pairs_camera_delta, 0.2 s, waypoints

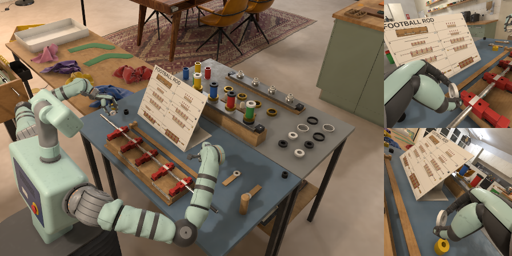R 40 119 1355, -24 55 80, 18 -79 59, 16, tips 14 18 104, 13 56 105, 6 37 52. L -401 -80 1607, 35 93 8, -90 36 -24, 15, tips 13 -19 104, 13 -56 105, 5 -38 53. Base. Camera 1089, 0 -77 -64

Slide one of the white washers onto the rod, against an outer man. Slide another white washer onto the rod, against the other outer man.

R: position x=+14 y=+31 z=-27 rotation rx=-0.5 ry=-0.2 rz=+8.9 grip=-15 thumb thumb_x=+1 thumb_y=+11 thumb_z=-2 index index_x=+1 index_y=-11 index_z=-3 middle middle_x=+0 middle_y=+0 middle_z=+0 | L: position x=-36 y=-15 z=+33 rotation rx=-6.0 ry=-5.9 rz=-1.9 grip=-15 thumb thumb_x=+1 thumb_y=-12 thumb_z=-3 index index_x=+1 index_y=+10 index_z=-3 middle middle_x=+0 middle_y=+0 middle_z=+1 | base forward=+0 left=+0 turn_left=+0.0
